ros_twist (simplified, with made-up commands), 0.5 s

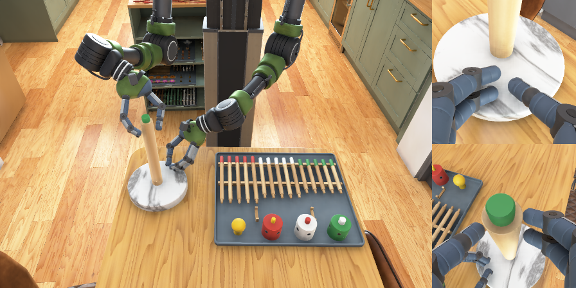R 587 -230 1190, 67 34 -67, 45 -89 0, 38, tips 0 -29 146, 12 27 146, -12 27 147. L 538 -187 1000, 63 -54 -56, -66 -75 -1, 8, tips 0 13 145, 12 -12 147, -12 -13 146. Base. Camera 1237 -34 1762, -72 -2 -69, -3 100 0

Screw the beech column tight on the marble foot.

right_twist: {linear: {x: 0.001, y: 0.001, z: 0.000}, angular: {x: 0.00, y: 0.00, z: -0.18}}
right_gripper: {position: 0.026}
right_thumb: {thumb_x: 0.000, thumb_y: 0.015, thumb_z: -0.002}
right_index: {index_x: 0.000, index_y: -0.008, index_z: 0.000}
right_middle: {middle_x: 0.000, middle_y: -0.008, middle_z: 0.000}
left_twist: {linear: {x: 0.000, y: 0.000, z: 0.000}, angular: {x: 0.00, y: 0.00, z: 0.00}}
left_gripper: {position: 0.017}
left_thumb: {thumb_x: 0.000, thumb_y: 0.000, thumb_z: 0.000}
left_index: {index_x: 0.000, index_y: 0.000, index_z: 0.000}
left_middle: {middle_x: 0.000, middle_y: 0.000, middle_z: 0.000}
cmd_vel: {linear: {x: 0.000, y: 0.000}, angular: {z: 0.000}}
